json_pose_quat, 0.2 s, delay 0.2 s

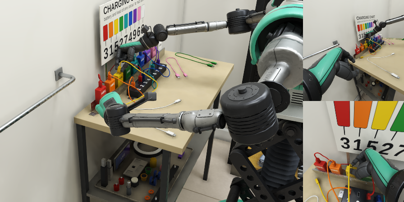R 668 -85 113, 13 57 -81, 99 -11 9, 1, tips 11 34 125, 17 56 126, 7 45 63, -10 43 56, -22 41 50. L 455 297 163, 6 -62 -78, -79 45 -42, 15, tips 15 -26 124, 15 -68 125, 6 -43 74, -10 -40 66, -21 -39 59. Base. Camera 15 1126 744, 33 -80 -50, -91 -40 4
{"right": {"position": [0.668, -0.085, 0.113], "rotation": [0.172, -0.700, -0.645, -0.254], "gripper": 0.001, "thumb": [0.011, 0.034, 0.125], "index": [0.017, 0.056, 0.126], "middle": [0.007, 0.045, 0.063], "ring": [-0.010, 0.043, 0.056], "little": [-0.022, 0.041, 0.050]}, "left": {"position": [0.455, 0.297, 0.163], "rotation": [0.120, 0.421, -0.844, 0.310], "gripper": 0.015, "thumb": [0.015, -0.026, 0.124], "index": [0.015, -0.068, 0.125], "middle": [0.006, -0.043, 0.074], "ring": [-0.010, -0.040, 0.066], "little": [-0.021, -0.039, 0.059]}, "base": [0.000, 0.000, 0.000]}

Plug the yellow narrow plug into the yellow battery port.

{"right": {"position": [0.670, -0.088, 0.107], "rotation": [0.175, -0.690, -0.656, -0.251], "gripper": 0.000, "thumb": [0.017, 0.051, 0.120], "index": [0.019, 0.040, 0.120], "ring": [-0.010, 0.043, 0.055], "little": [-0.021, 0.041, 0.051]}, "left": {"index": [0.015, -0.068, 0.126]}}
